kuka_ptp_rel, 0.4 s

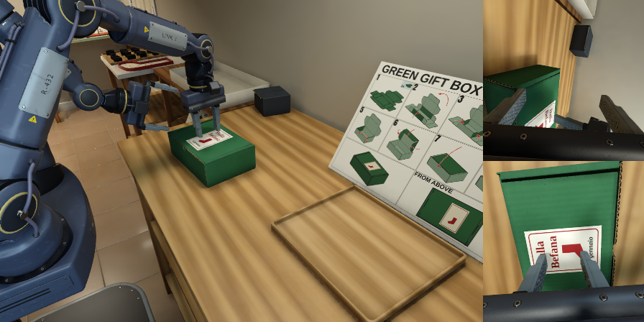R joints -41 51 -25 73 0 66 -71, 532 0 102, 3 0 -100, -100 -7 -3, 47. L joints -81 39 -57 139 37 -35 -94, 460 107 148, 91 7 -41, 41 3 91, 106. Torso joints 438. Base. Camera 233 -760 478, 40 76 -52, 87 -50 -6

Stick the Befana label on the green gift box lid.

R: PTP_REL {A1 0.50, A2 0.82, A3 0.27, A4 1.10, A5 0.00, A6 -1.94, A7 -0.05}
R: GRIP(84.3)
L: PTP_REL {A1 2.55, A2 -14.83, A3 -12.10, A4 -1.68, A5 -12.63, A6 7.52, A7 -8.89}
L: GRIP(110.0)
